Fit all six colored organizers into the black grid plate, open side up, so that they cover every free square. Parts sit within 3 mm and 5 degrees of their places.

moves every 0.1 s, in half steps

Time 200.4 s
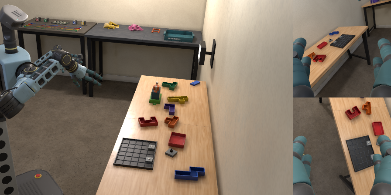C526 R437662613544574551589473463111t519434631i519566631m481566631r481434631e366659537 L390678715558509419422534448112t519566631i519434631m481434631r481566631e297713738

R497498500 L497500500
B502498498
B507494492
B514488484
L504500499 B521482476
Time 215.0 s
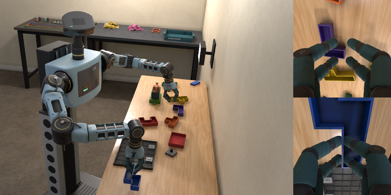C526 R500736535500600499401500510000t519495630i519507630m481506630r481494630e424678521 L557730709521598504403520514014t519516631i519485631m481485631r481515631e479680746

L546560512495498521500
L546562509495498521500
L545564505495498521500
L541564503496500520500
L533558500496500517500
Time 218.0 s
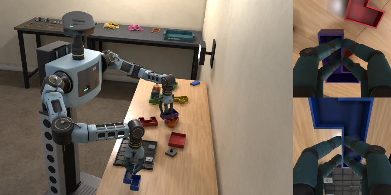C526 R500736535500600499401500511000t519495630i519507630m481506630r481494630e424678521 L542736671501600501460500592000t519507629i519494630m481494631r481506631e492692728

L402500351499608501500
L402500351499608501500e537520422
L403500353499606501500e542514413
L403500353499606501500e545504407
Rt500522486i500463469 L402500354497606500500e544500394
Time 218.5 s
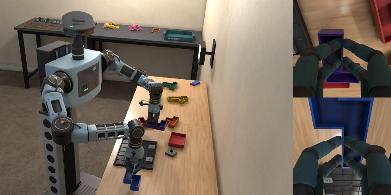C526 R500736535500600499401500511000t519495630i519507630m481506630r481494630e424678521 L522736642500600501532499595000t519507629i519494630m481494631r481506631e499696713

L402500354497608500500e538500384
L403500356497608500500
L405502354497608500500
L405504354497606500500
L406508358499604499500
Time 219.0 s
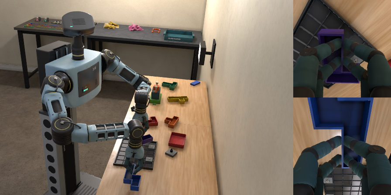C526 R500736535500600499401500511000t519495630i519507630m481506630r481494630e424678521 L503737613500600500588500548000t519507629i519494630m481494631r481506631e504697688

L412510369499596499500
L423514386499584499500
L439514410497566500500
L456512437497548500500
L472508461497530500500
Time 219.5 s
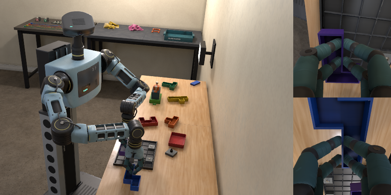C526 R500736535500600499401500511000t519495630i519507630m481506630r481494630e424678521 L488740591500600500600500495000t519507629i519494630m481494631r481506631e501694666

L485506481
L493502493497506500500t500478486
hold
hold
hold
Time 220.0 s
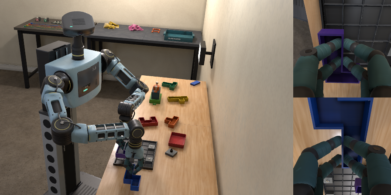C526 R500736535500600499401500511000t519495630i519507630m481506630r481494630e424678521 L486741588500600499599500488000t519507629i519494630m481494631r481506631e500694663

hold
hold
L500498503
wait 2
L500506503497500503500
L499512501
L499520501496500501500
L497524503
L497530503
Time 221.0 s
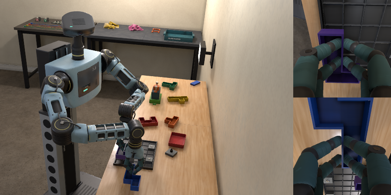C526 R500736535500600499401500511000t519495630i519507630m481506630r481494630e424678521 L486744588499600498599500488000t519507629i519494630m481494631r481506631e500695665

L498532504499500501500
L500530503
L500526503
L499520501
L499514501
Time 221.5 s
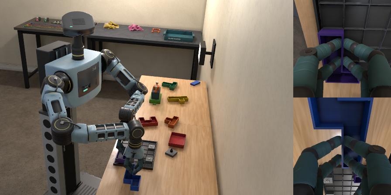C526 R500736535500600499401500511000t519495630i519507630m481506630r481494630e424678521 L486750588499600497599501488000t519507629i519494630m481494631r481506631e499697665

L499508501
hold
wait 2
Lt500488495i500520489m500522488r500479488
L498498504t501500500i500500501m500499500r500500501
L498492504t500502500i500498500m500498500r500502500
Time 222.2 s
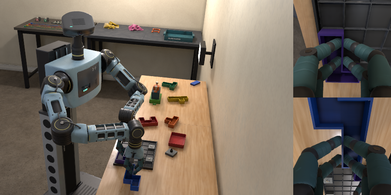C526 R500736535500600499401500511000t519495630i519507630m481506630r481494630e424678521 L486750588499600497599501488000t519508630i519493631m481492631r481508632e498698665

R498498504 L501486504t500504500i500496500m500496500r500504500
R499498511 L504474507499500499500t500506500i500494499m500493499r500507499
R499498520 L511460512497500497500t500507501i500493500r500507499
R497500530 L524450524493502493500t500503501i500495500m500495500r500505500
R495500539 L542448540489502485500t500501501m500498500r500502500
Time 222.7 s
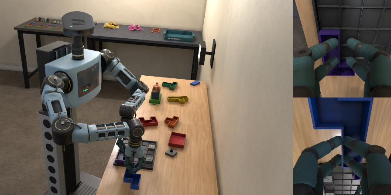C526 R500736537500600499401500511000t519495630i519507630m481506630r481494630e425678522 L489744590501600495599498488013t519515631i519486631m481485631r481515631e500696667

R495502554 L564458564483504475500
R494502565 L581468583477506466500
R494502579 L597480601476508459500
R493502587 L604490614481508455500
R493502593501500501500 L605496621489508456500
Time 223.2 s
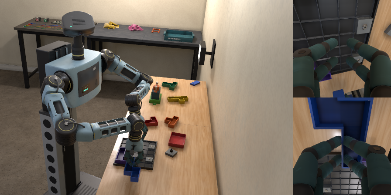C526 R499737551500600499401500511000t519495630i519507630m481506630r481494630e427680523 L507739607525595480595472486013t519515631i519485631m481485631r481515631e507692690

R493504596 L605498624498506459500
R491504597 L603498625509506468500
R491504597 L600498628517506474500
R491506597499500501500 L598498630521504481500
R491506597 L593498634521504484500
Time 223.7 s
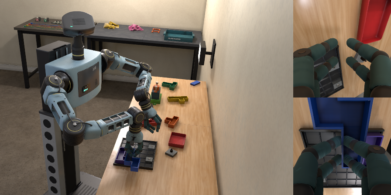C526 R498738571499600499401499511000t519495630i519507630m481506630r481494630e434683529 L529739632542589484587455479013t519515631i519485631m481485631r481515631e506684715

R491508597 L590498637518506484500
R492508594 L584500640516506482500
R493510587 L579502639514506482500
R492510578501500501500t500522487m500464470 L573504636512506481500
R494512565 L563506622509506483500
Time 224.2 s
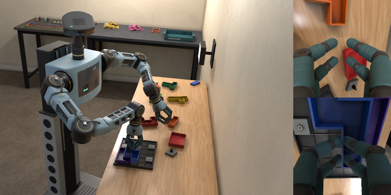C526 R498740589498600499401499511000t519494630i519507630m481506630r481494630e441687537 L547739659552585490580447471013t519515631i519485631m481485631r481515631e497674734

R495510554 L549506604506506486500
R495508542 L535506577505506490500
R494506532 L523504555505504493500
L511502530
hold
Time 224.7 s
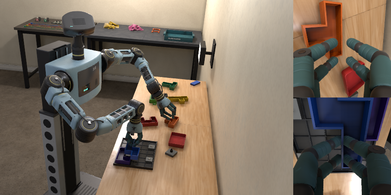C526 R497742596498600499401498511000t519494630i519507630m481506630r481494630e445688542 L554740673556582491576444467013t519515631i519485631m481485631r481515631e490669742

hold
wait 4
L497498497
L496498496
hold
L497498497
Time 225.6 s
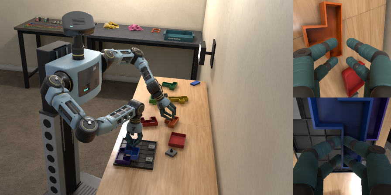C526 R497742596498600499401498511000t519494630i519507630m481506630r481494630e445688542 L554740673557582491576444467013t519515631i519485631m481485631r481515631e490669742

hold
hold
R497504497499500499500 L503500500501500507500
R496508496500502497500 L510504499505500520500
R496516496 L521512500508500541500
R497522497 L530518497510502561500
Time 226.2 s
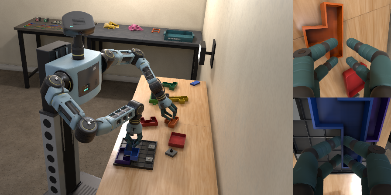C526 R497743596499600499401499512000t519494630i519507630m481506630r481494630e444689541 L555742673549587493581452466013t519515631i519485631m481485631r481515631e492670740

R499530499 L536526495511504574500
R499532499 L534530490509504575500
R497530500 L523534490506504563500
R497526500 L513532491505502544500t500495500i500504500m500504500r500495500
R496520498 L506526495503502524500
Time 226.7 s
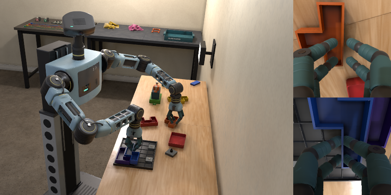C526 R497749596499600499401499512000t519494630i519507630m481506630r481494630e443691542 L561749672505600499592495462012t519514631i519486631m481486631r481514631e504676724

R496514498 L501520499t500495500m500504500r500495500
Lt500495500i500504500m500504500r500495500
Lt500495500i500504500m500504500r500495500
Lt500495500m500504500r500495500
Lt500500499i500499500m500502500r500496500
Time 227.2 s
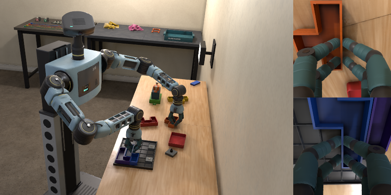C526 R497751596499600499401499512000t519494630i519507630m481506630r481494630e443691542 L561751671500600500592500462000t519507632i519490631m481491631r481508631e505677721

Lt500490495i500515493m500515493r500486493
Lt500481488i500529482m500529482r500472481
Rt500511495i500479487m500479488r500520489 Lt500474483i500538472m500537471r500464470
Rt500499500i500499500m500499500r500499500 Li500536473
R499496501t500498500i500502500m500502500r500498500 L497492500500498500500t500476484r500466472
R499490501t500496500i500504500m500504500r500496500 L497488500e503490500
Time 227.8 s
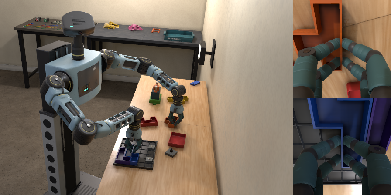C526 R497751596499600499401499512000t519492631i519508631m481508631r481492631e443691542 L561751672500600500592500462000t519505630i519492630m481493630r481505630e505677721

R497476497500500497500t500494500i500507500m500506500r500494500 L493474495500492500500
R498458491499500493500t500493500i500507500m500507500r500493500 L485460489500482500500
R495448474498502483500t500495500i500504500m500504500r500495500 L470444479500466500500
R496446455497502467500 L453434467500448500500
R495454423495506450500 L438436456500428500500
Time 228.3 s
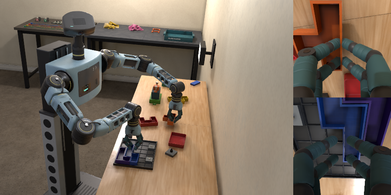C526 R497743593507600498401508513014t519485631i519515630m481515631r481485631e441689537 L557744669501600500597499477000t519504630i519492630m481493630r481505630e505674724

R492464391490508436500 L425444447500410500500
R486474366487510439500 L415460440500398500500
R484480352485510454500 L409478436500390503500
R481484352487510474500 L407490436500388503500
R482488362491510484500 L407498434499386501500e508512482
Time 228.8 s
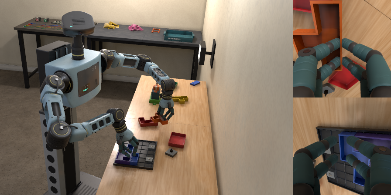C526 R495738567541590489411543516014t519485631i519515630m481514631r481485631e417683521 L541736658501600500590499544000t519504630i519492630m481493630r481505630e504674725

R482490386494510487500 L407502436499386501500t500477485i500536472
R484492414494508487500 L407502434499386501500
R487494444496506490500 L405502435499386501500
L407502436499386501500
L407502436499386501500
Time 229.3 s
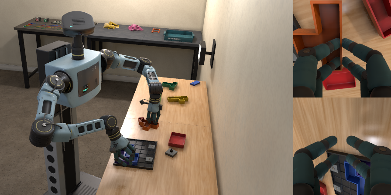C526 R493736550547587484415550519014t519485631i519515630m481514631r481485631e404678516 L522737645501600500533499595000t519505630i519492630m481493630r481505630e506678719

R497500497499500499500 L408502435499386501500
L408502435499386501500
L408500435499386501500e509538435
L407500436500386500500
L407502436500386500500
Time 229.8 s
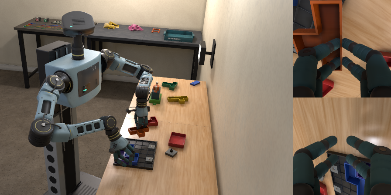C526 R492736550548586483416550519014t519485631i519515630m481514631r481485631e404678516 L504737632501600501456500590000t519505630i519492630m481493630r481505630e507686708

L408504438499388501500
L411508438499390501500
L416510444499398501500
L426512451500410500500e482540435
L441512462500428500500e488522449
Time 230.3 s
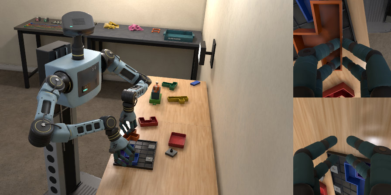C526 R492736549548586483416550519014t519485631i519515630m481514631r481485631e404678516 L487739620500600501407499537000t519505630i519492630m481493630r481505630e504696693

L459510473500448500500e497506464
L474506483497468500500e501500477
R500498503
hold
L499500501500498500500t500478486
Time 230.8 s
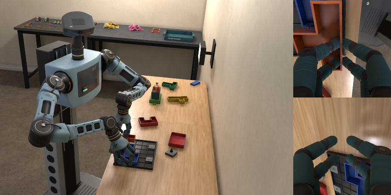C526 R493736549548586483416550519014t519485631i519515630m481514631r481485631e404678516 L481740616500600501401500514000t519505630i519492630m481493630r481505630e504697688

hold
hold
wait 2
L498498504
R500500503 L500500506
hold
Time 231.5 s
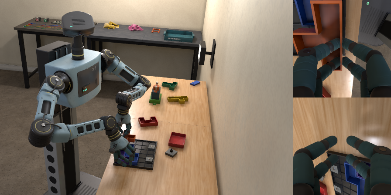C526 R493736550548586483416550519014t519485631i519515630m481514631r481485631e404678516 L481741616500600501401500514000t519505630i519492630m481493630r481505630e504697688

hold
hold
hold
L497504503499500499500
L497510503497500497500
L496518504
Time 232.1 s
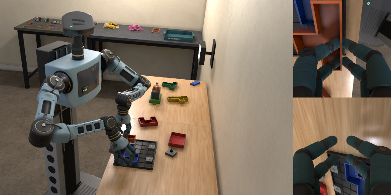C526 R493736550548586483416550519014t519485631i519515630m481514631r481485631e404678516 L481742617500600500401500514000t519505630i519492630m481493630r481505630e504697689

L497524503
L497530503
L499532501
L499530501
L499526501
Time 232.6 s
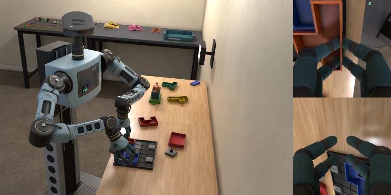C526 R493736550548586483416550519014t519485631i519515630m481514631r481485631e404678516 L481748617501600500401501514000t519505630i519492630m481493630r481505630e503699690

L499520501
L500516503t500478487m500536471
hold
hold
L500500500
hold
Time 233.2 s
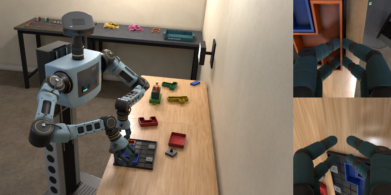C526 R493736550548586483416550519014t519485631i519515630m481514631r481485631e404678516 L481750617501600500401501514000t519505630i519492630m481493630r481505630e502700690

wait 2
L499498501t500488494i500521488m500521488r500480488
L499496501t500499500i500500499m500501500r500501500
L499490501t500502500i500498500m500498500r500502500
L500480503499498499500t500504500i500496500m500496500r500504500
L506462503497496497500t500507500i500494500m500494500r500507500
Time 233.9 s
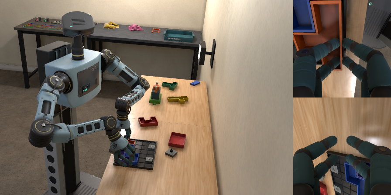C526 R493736550548586483416550519014t519485631i519515630m481514631r481485631e404678516 L481749617501600500401501514002t519507630i519489630m481490631r481508631e502700690

L517446506495492494500t500508500i500493500m500493500r500508500
L539432510486480488500i500497500m500496500r500505500
L567424517478466482500
L602424526474448478500e517462566
L630428536471434475500
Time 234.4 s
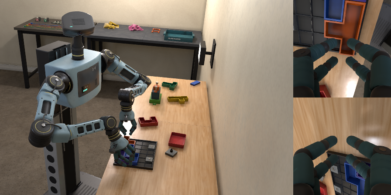C526 R493736550548586483416550519014t519485631i519515630m481514631r481485631e404678516 L491736618510599490401510497014t519515630i519485630m481485631r481515631e505695696

L648432543467424476500
L655434548460420477500t500500501i500500501
L645438552457422480500
L628446551456430481500
L599458543462446486500
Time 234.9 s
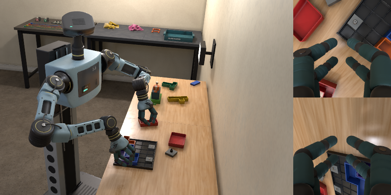C526 R493736550548586483416550519014t519485631i519515630m481514631r481485631e404678516 L520723626532592476418514444015t519515631i519485631m481485631r481515631e504689714

R499498501 L567470531471462489500
L539482519482478492500
hold
hold
hold
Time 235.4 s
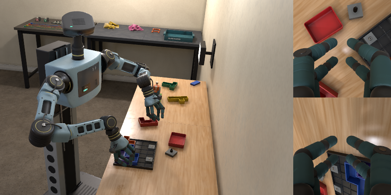C526 R493736550548586483416550519014t519485631i519515630m481514631r481485631e404678516 L530719630541586470430509429015t519515631i519485631m481485631r481515631e501687721

hold
hold
hold
L497500500
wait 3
B501503504
B504511515
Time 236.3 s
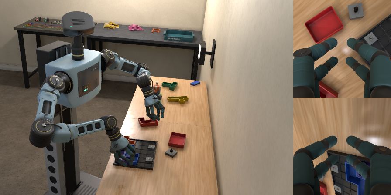C526 R494736551548586484416550518014t519485631i519515630m481514631r481485631e405678517 L530719631542586471430510429014t519515631i519485631m481485631r481515631e501687721

B508522530
L502502509 B512534545
B515544558
B516551567
B517554571
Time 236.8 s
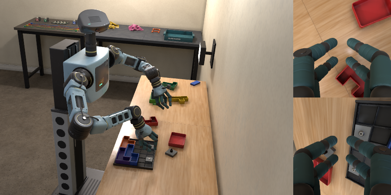C526 R526737587550586493413550501014t519485631i519515630m481514631r481485631e440678533 L545720673546586479446509417014t519515631i519485631m481485631r481515631e499687752

B517554571
B516551568
B514546561
B512537550
B509527537
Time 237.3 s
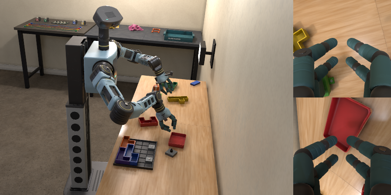C526 R551736635550586504415550482014t519485631i519515630m481514631r481485631e481678565 L551720723550586490465509407014t519515631i519485631m481485631r481515631e488687791

B505515521
hold
hold
hold
hold
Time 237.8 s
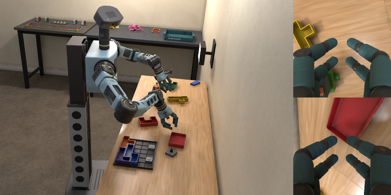C526 R552736638550586506416550480014t519485631i519515630m481514631r481485631e487678570 L550719726550586491468510406014t519515631i519485631m481485631r481515631e485687797

hold
hold
hold
hold
R488498511500500503500 L501498510
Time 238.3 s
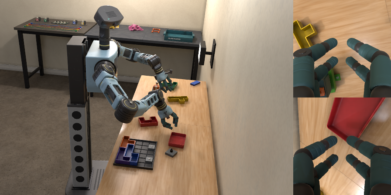C526 R552736639550586506416550480014t519485631i519515630m481514631r481485631e487678570 L550720727550586491468509406014t519515631i519485631m481485631r481515631e485687797

R478498526500500508500 L505498526503500500500
R457496553501498518500 L512496551508498500500
R436496578502498526500 L516494574511496501500
R412496602503498536500 L524494606517496501500
R394496616502498541500 L524492630518496502500
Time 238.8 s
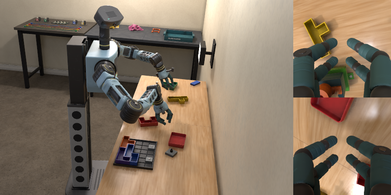C526 R541736653537593507409537480014t519485631i519515630m481514631r481485631e493681576 L554719740550587498469516406014t519515631i519485631m481485631r481515631e481683801

R390494614502498541500 L524492651521494502500
R396494603501498537500 L521490659523494501500
R417496578502498528500 L517494664523494501500
R438498554500498521500 L511500666523494501500
R465500530 L505516666523494501500
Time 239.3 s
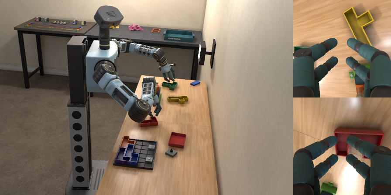C526 R524736670516598509404517479014t519485631i519515630m481514631r481485631e503688590 L559719773549587512472529408014t519515631i519485631m481485631r481515631e470673809

R481500512 L500530666523494501500
L494548665523494501500
L489560662523494501500
L483570648521494500500
L481574631518496499500
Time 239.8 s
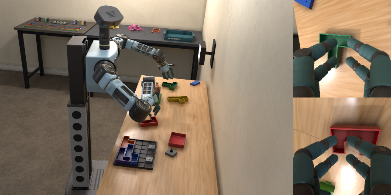C526 R523736671514599509403516479014t519485631i519515630m481514631r481485631e503689591 L558729806548584526476541412014t519515631i519485631m481485631r481515631e461666812

L483570600516496499500
L485560573511498501500
L490546542
L493530520
L495516507
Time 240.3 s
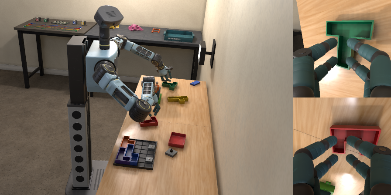C526 R523736671514599509403516479014t519485631i519515630m481514631r481485631e503689591 L556740818547582532476546415014t519515631i519485631m481485631r481515631e460667812

hold
hold
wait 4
L499496496
R497500497
hold
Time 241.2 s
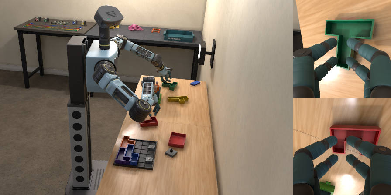C526 R523736671514599509403516479014t519485631i519515630m481514631r481485631e503689591 L556740818547582532477546415014t519515631i519485631m481485631r481515631e460667812

hold
hold
R503502500 L498500504497498506500
R506508503498500504500 L500502508491498514500
R512518510495500507500 L502508520482498527500
R518526516494500511500 L504512529473500541500e552530485
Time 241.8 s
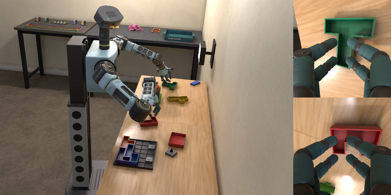C526 R524737672513599508403514479014t519485631i519515630m481514631r481485631e504689592 L556741820541586529475542413014t519515631i519485631m481485631r481515631e461669812

R525534521492498512500e521504541 L507518537464500552500e581546472
R529540525491498514500 L508520539458500558500
R530544524491498514500 L507526531461502552500
R526546522492500512500 L503530521467502544500
R519544515494500508500 L498532510479502530500
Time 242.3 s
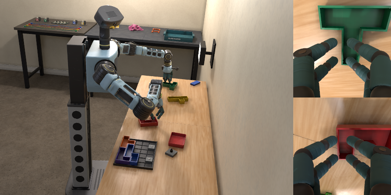C526 R529745677503600502403503478014t519485631i519515630m481514631r481485631e508691601 L558746827508600505465508407014t519515631i519485631m481485631r481515631e480678803

R511538509497500506500t500504500i500497500m500496500r500504500 L496530501t500494500i500506500m500504501r500496501
R504530502 L494524500497500508500
R500520500i500497501 L496516498t500494500i500506500m500505500r500495500
R499510499500500500500t500504500i500497500m500496500r500504500 Lt500494500i500506500m500506500r500494500
R499504499t500504500i500496500m500496500r500504500 Lt500494500i500506500m500506500r500494500
